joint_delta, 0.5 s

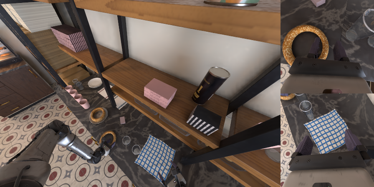R joints -22 1 -5 117 43 -62 108, 333 -95 200, 46 66 -59, 88 -45 17, 94. L joints 32 53 -119 91 -54 -62 -38, 300 362 60, 82 -4 -57, -6 -100 0, 42. Torso joints 707. Base. Head 29 49. Camera 229 37 954, 58 32 -75, 48 -88 0

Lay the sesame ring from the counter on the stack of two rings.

L481454512412495524539500 B500500500
